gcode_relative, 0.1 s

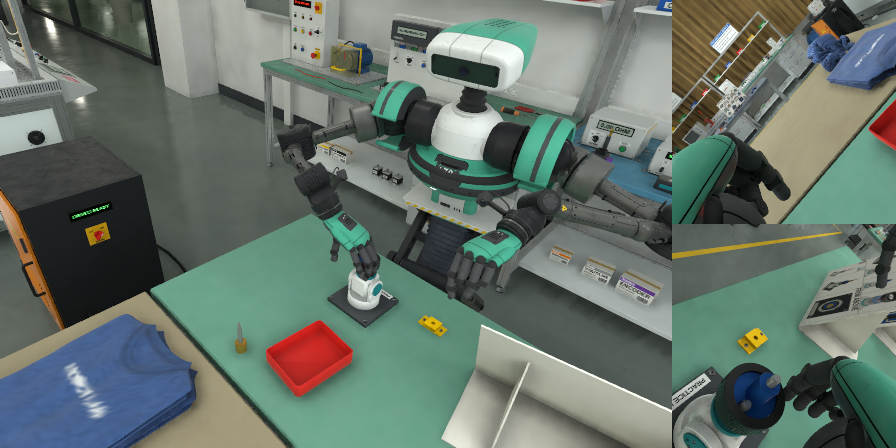R 458 -55 138, 0 0 -100, -13 99 1, 78, tips 15 0 124, 21 93 125, 4 93 125, -13 93 122, -27 94 107. L 491 208 227, 41 -1 -91, -85 37 -38, 19, tips 15 -23 124, 15 -71 125, 6 -43 74, -10 -40 66, -22 -40 59. Base. Camera 1130 367 763, -68 -48 -55, -60 80 5

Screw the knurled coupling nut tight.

T1 G91 G1 X-15.7 Y2.9 Z-0.6 A-0.2 B0.0 C0.5 S78.0
T1 M100 (index) -0.1 1.2 0.0
T2 G91 G1 X0.0 Y0.0 Z0.0 A0.0 B0.0 C0.0 S19.1
